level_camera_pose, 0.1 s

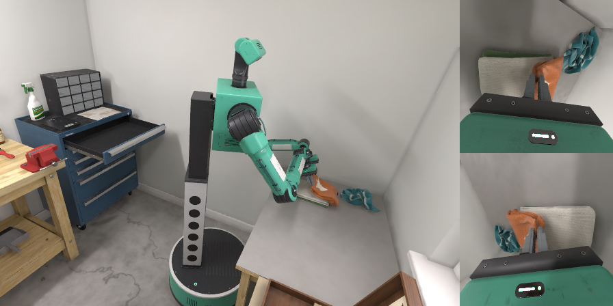R 592 815 1231, 50 85 -19, -79 53 31, 6. L 646 817 1365, 49 85 -20, 79 -53 -31, 7. Base. Camera 1740, 5 47 88, 99 -10 0
R648704558550585481421553531006 L662704591549585480579447469007 B500500500

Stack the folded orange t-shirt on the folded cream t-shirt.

R644707559550584480422554531000 L658708593549585480579447469004
